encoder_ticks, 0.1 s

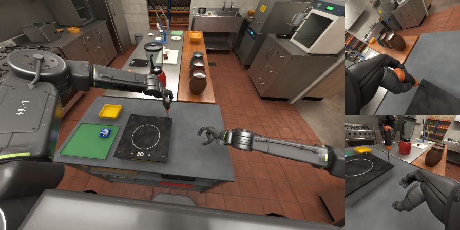R joints 66 63 -104 122 28 -24 87, 418 -117 173, -13 51 -85, 97 25 1, 44, tips 12 11 104, 20 67 105, 5 68 105, -8 34 55, -18 33 50. L joints 102 31 -122 96 66 -37 56, 578 79 252, -2 1 -100, -90 44 3, 26, tips 13 -18 104, 20 -56 105, 6 -57 105, -9 -36 47, -18 -35 43. Torso joints 917. Base. Head 6 52. Camera 128 6 721, 62 6 -78, 10 -99 0
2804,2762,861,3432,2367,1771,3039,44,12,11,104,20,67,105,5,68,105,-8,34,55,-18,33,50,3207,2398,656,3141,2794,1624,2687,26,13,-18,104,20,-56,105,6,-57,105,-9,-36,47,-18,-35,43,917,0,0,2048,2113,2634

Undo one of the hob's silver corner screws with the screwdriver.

2806,2762,860,3430,2369,1772,3037,44,12,11,104,20,68,105,5,67,105,-8,34,55,-18,33,50,3178,2333,699,3151,2668,1356,3111,11,15,-38,99,18,-46,102,5,-48,102,-9,-35,47,-18,-35,43,917,0,0,2048,2113,2634
